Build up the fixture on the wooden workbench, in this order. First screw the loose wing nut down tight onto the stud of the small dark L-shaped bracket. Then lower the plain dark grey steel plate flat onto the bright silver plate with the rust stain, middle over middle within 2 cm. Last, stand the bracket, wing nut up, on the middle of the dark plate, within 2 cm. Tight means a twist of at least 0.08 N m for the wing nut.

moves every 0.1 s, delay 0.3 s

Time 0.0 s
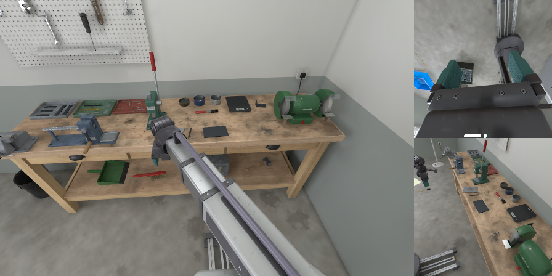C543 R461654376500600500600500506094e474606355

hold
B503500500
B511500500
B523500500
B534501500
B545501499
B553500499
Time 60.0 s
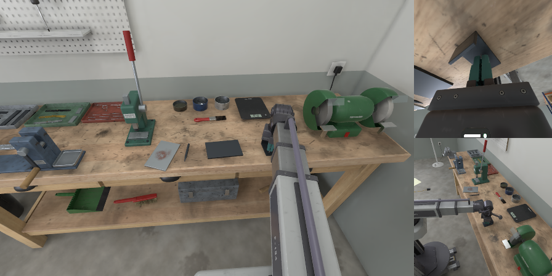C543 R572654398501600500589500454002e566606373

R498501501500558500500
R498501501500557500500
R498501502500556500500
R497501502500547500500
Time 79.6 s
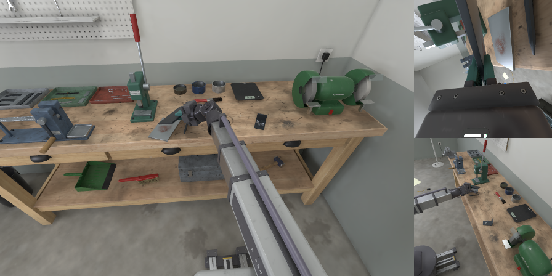C543 R463627424421544543539590480008e507606381

R488498501
hold
hold
hold
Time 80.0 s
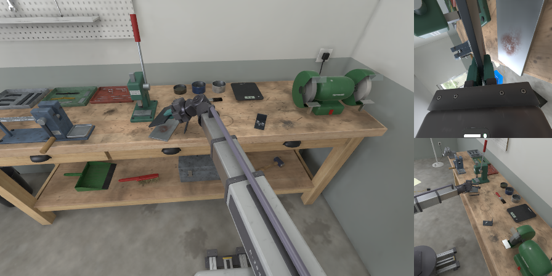C543 R453628426415546526545589487008e501606389

R501497499500500502500
hold
hold
hold
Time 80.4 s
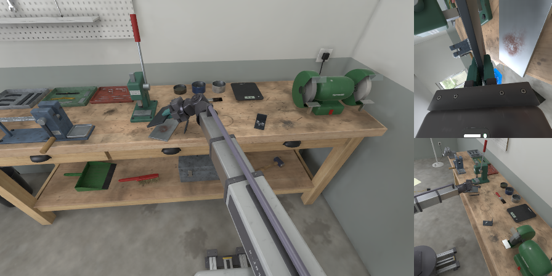C543 R452628426415546525545589488008e500606390

R500502499500500499500
R499506500499500497500
R497509500499500494500
R497511500498500493500
R497510499498500492500
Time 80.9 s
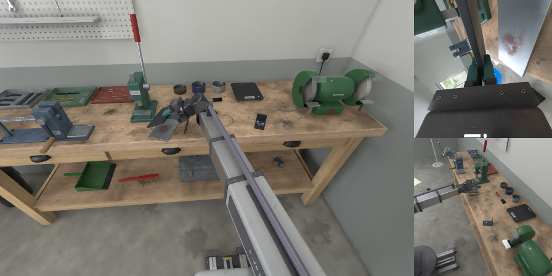C543 R452629426416548525546588487008e500606390

R498510499498500493500
R498508500499500494500
R499505500499500496500
R499503500500500498500
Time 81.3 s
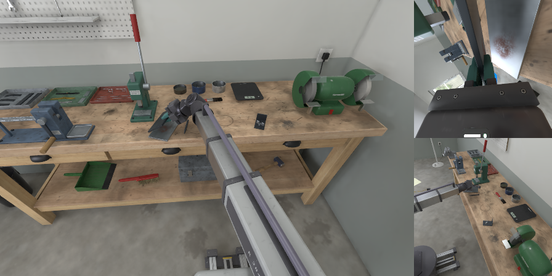C543 R450635426423560523557580483008e495606391

R499501499500500499500
hold
R500500500500500499540
R500500500500500499540
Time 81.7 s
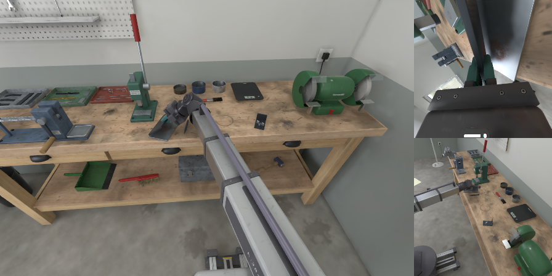C543 R449637427426564522562577482008e494605392

R500500500500500500540
R500500500500500500540
R500500500500500500540
R500500500500500500540
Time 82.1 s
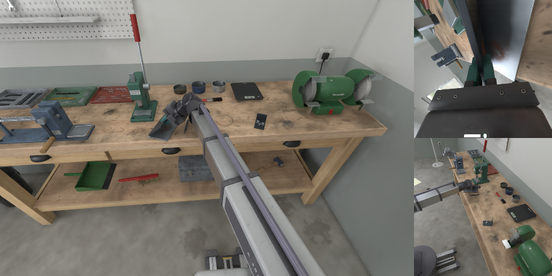C543 R449637427427565522562576482008e493606393

R500500500500500500540
R500500500500500500540
R500500499500500500540
R501500499500500500532
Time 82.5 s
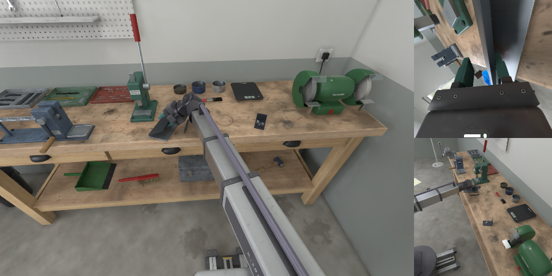C543 R449637427427565522562576482052e493606392

hold
hold
hold
hold
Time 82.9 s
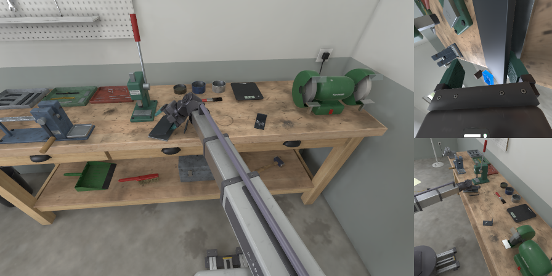C543 R449637426427565522562576482088e493606392

R500501500500500499500
R502503500499500498500
R504504499499500497500
R506505498499500496500
R507506497499499495500
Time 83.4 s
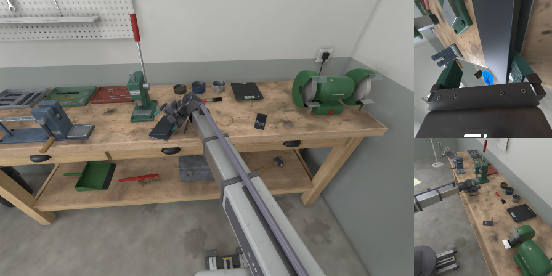C543 R449637426427565522562576482094e493606392

R506506498499499495500
R505506499499500495500
R504505499499500496500
R505503498499500497500
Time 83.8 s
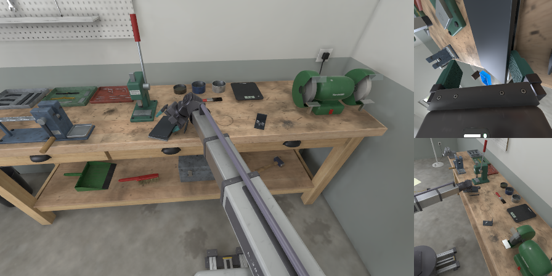C543 R452640426431570520567571481094e493606392

R506501498500500499500
R507499498500500501500
R506498498500500502500
R505498499
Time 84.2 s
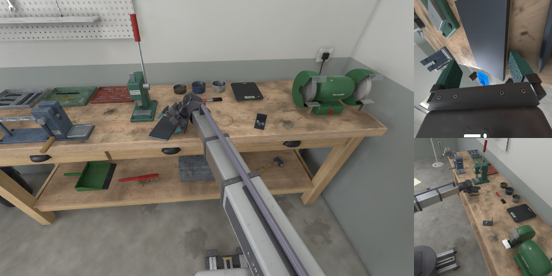C543 R454641425434573519570569480094e494606392

R502499500501500501500
R501499500
hold
R500500500
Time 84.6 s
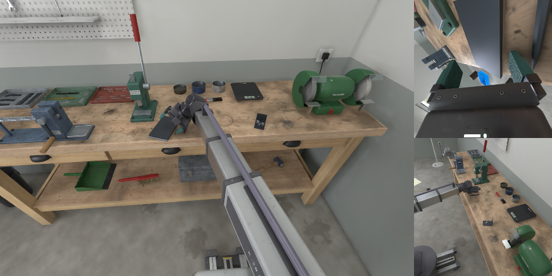C543 R456640425433571519569570480094e496606391

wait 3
R500498500
R500492500e500492500
R500483500e500484500
R500475500e501478500
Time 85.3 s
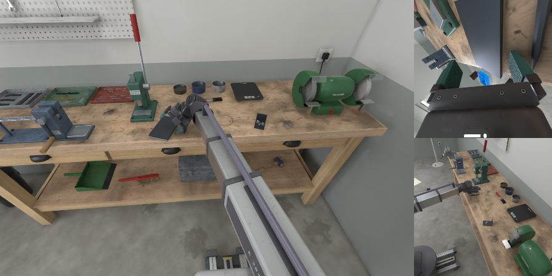C543 R456640425433571520568570481094e496606391

R500470500e502476499
R500470500e502476499
R500471500e501476499
R500473500e500476500
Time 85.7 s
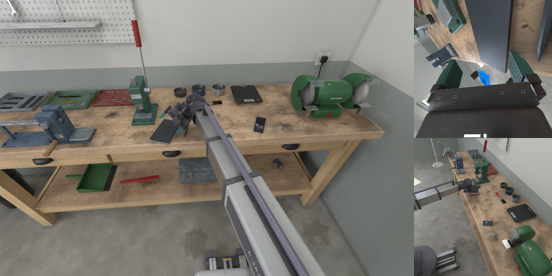C543 R456640425432571520568571481094e496607391

R500477500e499477500
R500485500e498482501
hold
R500500500
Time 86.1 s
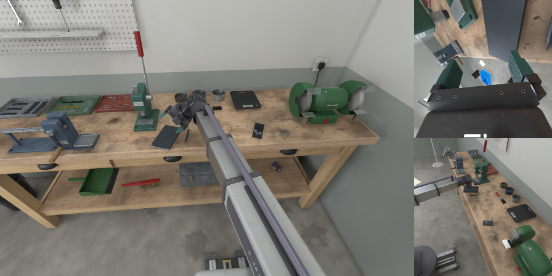C543 R456640425431570520567571481094e497607391

hold
hold
hold
R514503503495505498496
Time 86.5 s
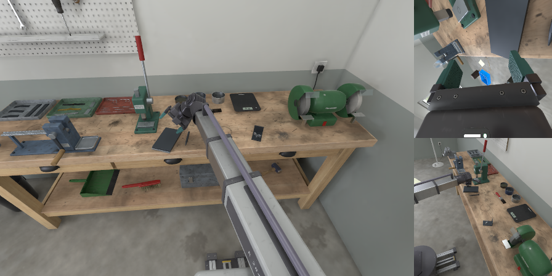C543 R456640425432571520568570481094e496606391

R530507506490509497489
R547510510485514495500
R555512511483517494484
R560512512482520492500
R561512512483521492493
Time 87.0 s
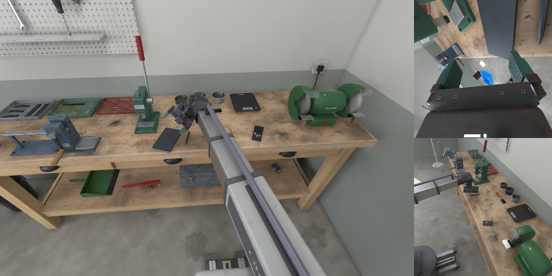C543 R461641426435574519568567472092e500606393

R562512513484521492500
R561511513484522491493
R562510513485523491500
R561509512486523491493
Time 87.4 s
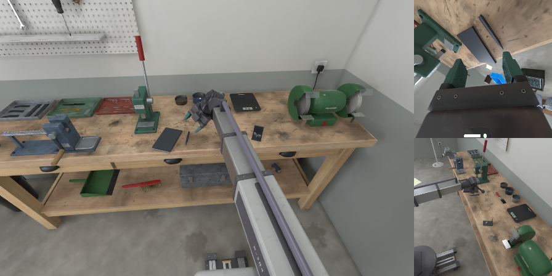C543 R488647431448584515560548437069e519606400

R562509512487523490500
R562508512488523490493
R562507513489524490500
R563506513490525490493
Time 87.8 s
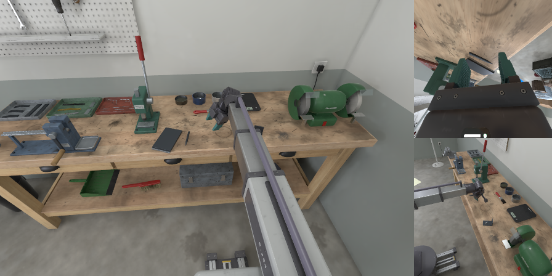C543 R510650436461591512543529415054e530606405

R563505513491525489500
R563504513492525489493
R563503513493525488500
R561502512494525488497
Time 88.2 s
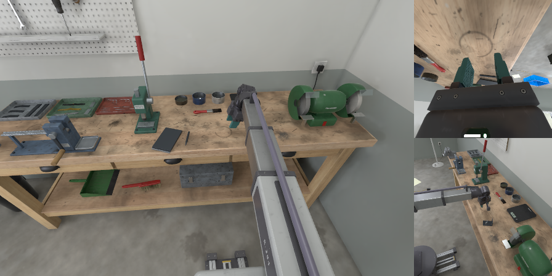C543 R535653441477597507515510402040e545606412

R550501510496521490500
R536500507498515493500
R520500504499508496500
hold
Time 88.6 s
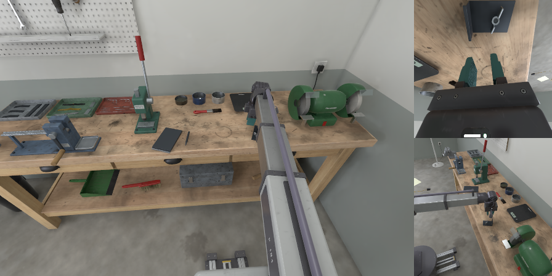C543 R560654446493600502480501402030e560606420

hold
hold
hold
hold
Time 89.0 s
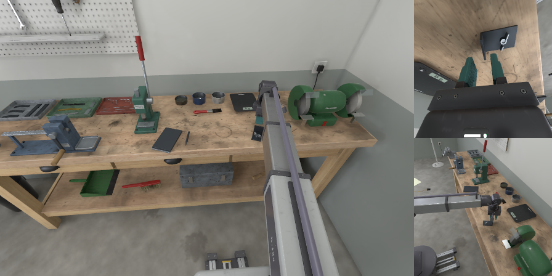C543 R570654448499600500467500406030e566606423

R500505500e499505501
R500514500e499514501
R500522501e499521501
R500525501e499524501
R500522500e500522500
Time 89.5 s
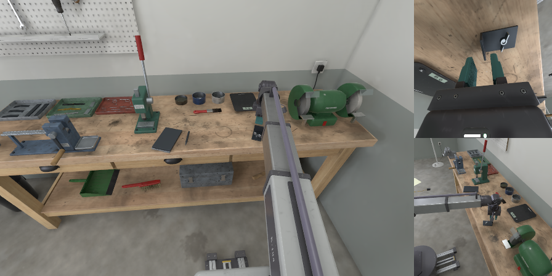C543 R570654448500600500467500406030e566606423

R500514499e500514500
hold
R500500500
hold
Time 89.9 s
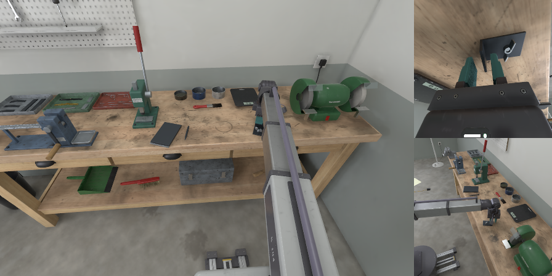C543 R570654448500600500467500406030e566605423

hold
R503500498
R505500497500500500470
R505500497
hold
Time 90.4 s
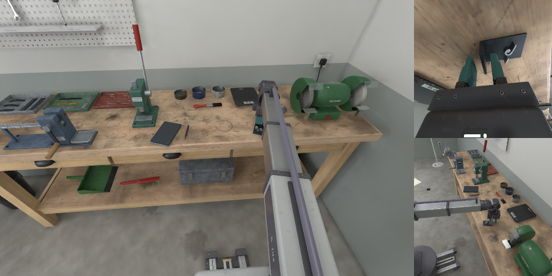C543 R570654448500600500467500406030e566606423

hold
hold
hold
hold
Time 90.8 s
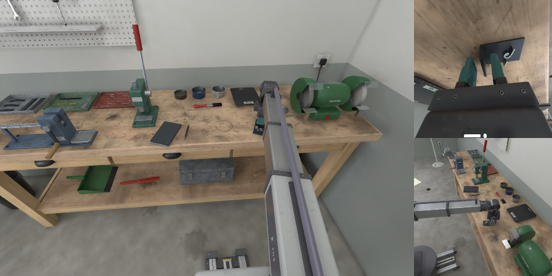C543 R571654447500600500467500406029e568606422

hold
hold
hold
R500498500
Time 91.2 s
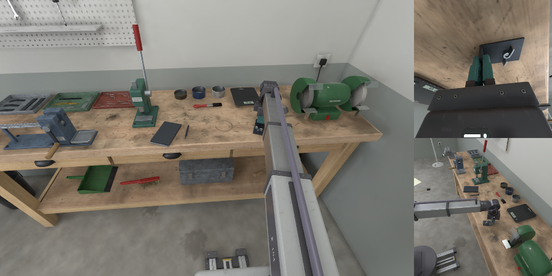C543 R571654447500600500467500406005e567606422

R500491500e499491500
R500482500e499483501
R500475500e499477501
R500474500e499476501
R500477500e499478501
R500485500e499486500
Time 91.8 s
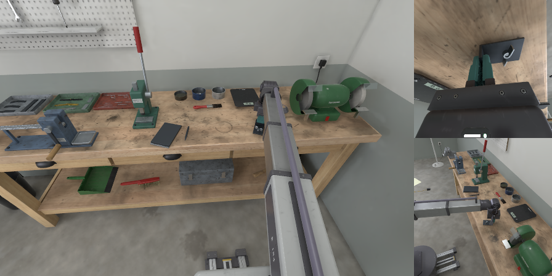C543 R571654447500600500467500406005e567606422

Re500495500
hold
hold
R485500499499498500500
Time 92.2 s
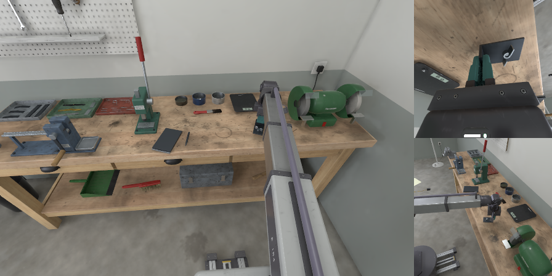C543 R571654447500600500467500406005e567606422

R469500498499495500500
R453500496500493500500
R445500496500492500500
R440500496500491500500
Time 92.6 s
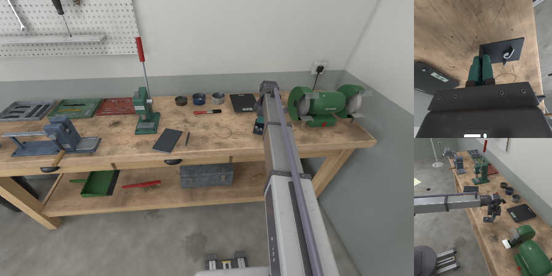C543 R569654447500600500468500405005e566606422

R439500496500491500500
R439500496500490501500
R439500496500490501500
R438500496500491500500
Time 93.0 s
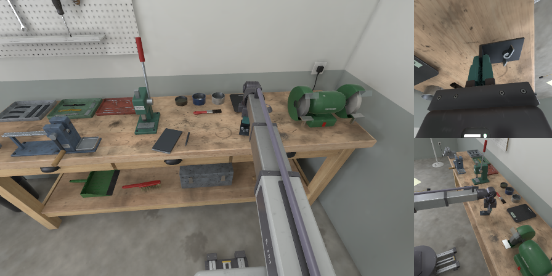C543 R548654445500600500478500402005e547606420

R439500495500491500500
R439500496499491500500
R439500496499490501500
R439500496500491501500
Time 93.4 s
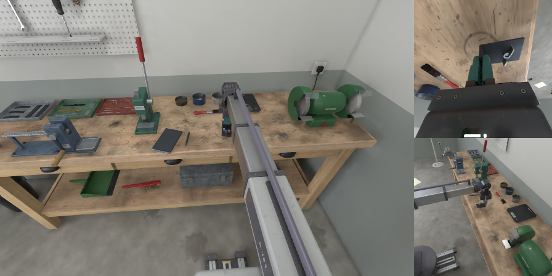C543 R523654444500600501492501400005e526606418

R439500496500491501500
R439500496500491500500
R439500496500490500500
R439500496500490500500
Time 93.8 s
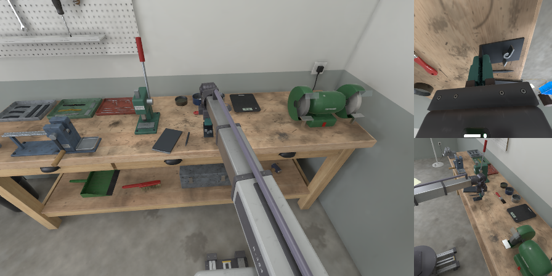C543 R495654442500600500506500400005e499606417

R440500496500491501500
R439500496499491501500
R440500496499491500500
R450500497500492500500
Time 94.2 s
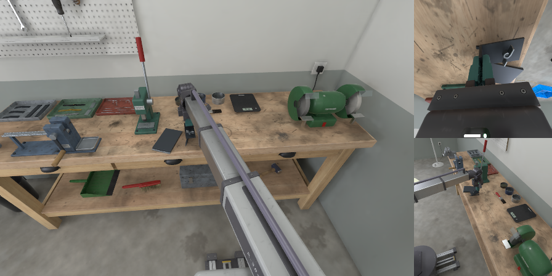C543 R471654440500600500520500402005e477606416

R465500498500494500500
R482500498
R494500499
R500500500
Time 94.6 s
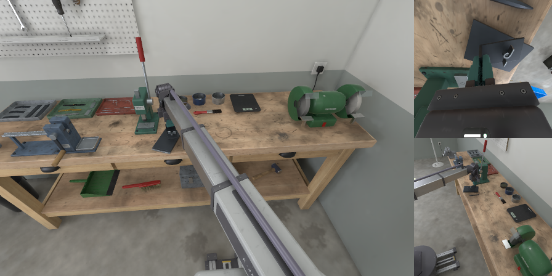C543 R450654439500600500530500405005e461606416

hold
hold
hold
hold
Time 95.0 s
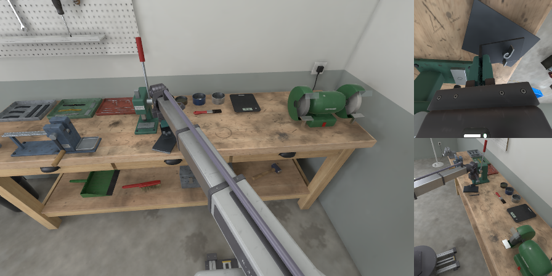C543 R445654438500600500533500405005e457606416

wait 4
R500502500e501503499
R500509500e501510499
R500517500e501517499
R500520500e501521499
R500517499e501518499
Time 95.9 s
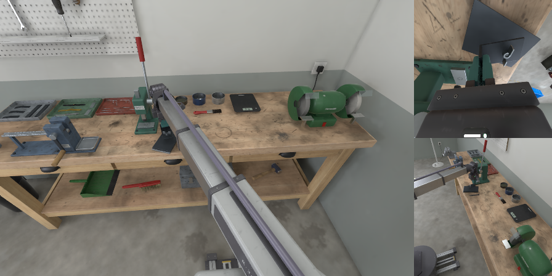C543 R445654438500600500533500405005e457605416

R501509499e501510499
hold
hold
hold
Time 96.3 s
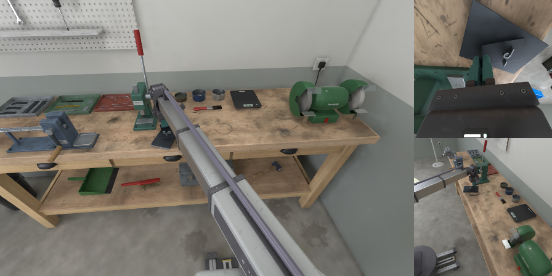C543 R445654438500600500533500405005e457605416

hold
R500500500500500500526
hold
hold
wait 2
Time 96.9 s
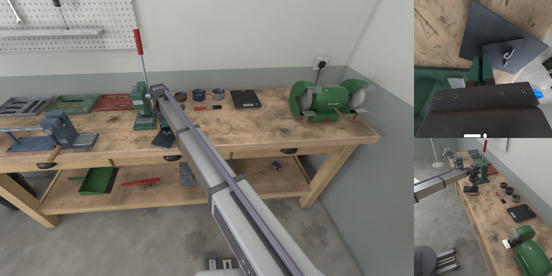C543 R446654438500600500533500405005e457606416

hold
hold
hold
hold
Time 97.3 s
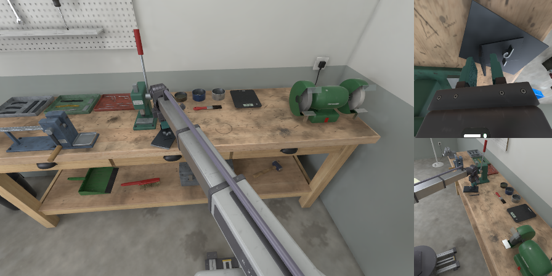C543 R446654438500600500533500405031e457606416

hold
R500499500
R500493500e500493500
R500483500e500484500
R500475500e500477500
R500472500e500475500
R500474500e500476500
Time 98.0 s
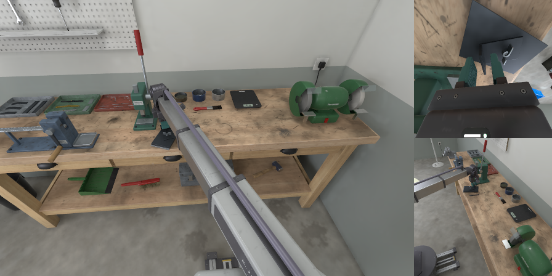C543 R446654438500600500533500405031e457606416

R500479500e500479500
R500488500e500488500
hold
hold
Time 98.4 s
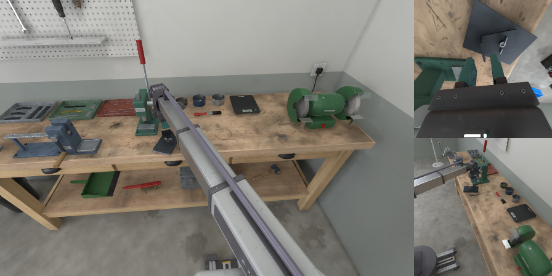C543 R446654438500600500533500405031e457606416

hold
hold
R504500492500500500509
R509500483500500500525
R514500473
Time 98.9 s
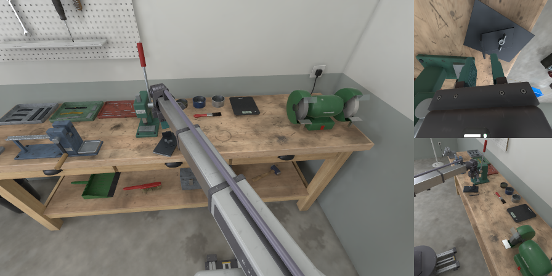C543 R446654438500600500533500405031e457606416

R517500468500500500540
R518500465500500500540
R518500466500500500540
R514500472500500500535
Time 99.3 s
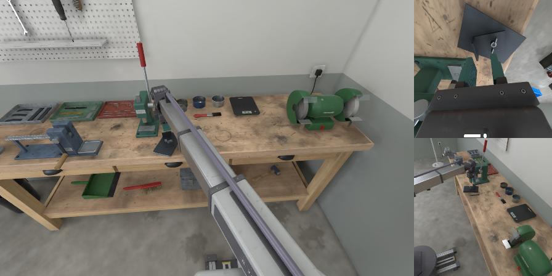C543 R450654431500600500533500405031e462606407

R511500479
R506500489
R502500496
hold
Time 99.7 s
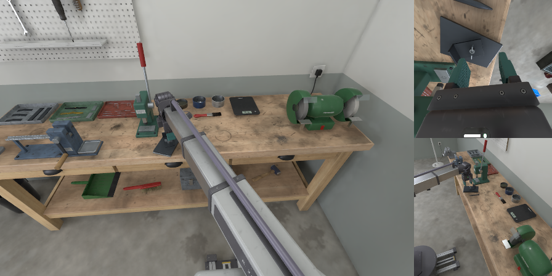C543 R456654418500600501533501405067e468606395

hold
hold
hold
hold
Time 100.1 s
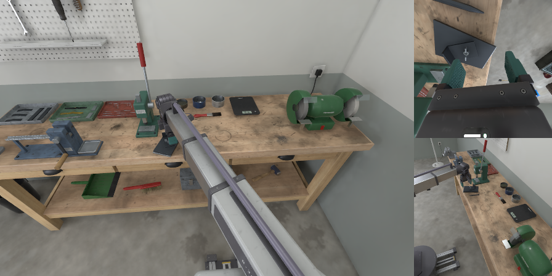C543 R457654416500600500533500405080e469606394

hold
hold
hold
hold
